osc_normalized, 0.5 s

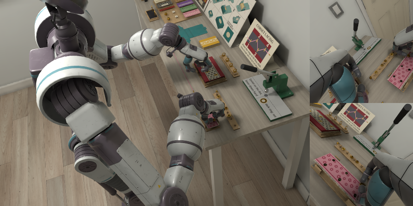R 527 -59 36, 2 -1 -100, 97 26 2, 1, tips 24 42 133, 27 71 136, 8 55 83. L 540 167 156, 1 -1 -100, -94 35 -1, 11, tips 25 -36 133, 26 -80 135, 8 -54 93. Base. Camera 189 -1028 1293, 6 69 -72, 95 -26 -17

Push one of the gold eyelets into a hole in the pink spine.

[0.002, 0.000, -0.020, 0.000, 0.000, 0.000, 1.00, 0.000, 0.000, 0.000, 0.000, 0.000, 0.000, 0.000, 0.000, 0.000, 0.000, 0.000, 0.000, 0.000, 0.000, 0.000, 0.82, 0.000, 0.000, 0.000, 0.000, 0.000, 0.000, 0.000, 0.000, 0.000, 0.000, 0.000, 0.000]
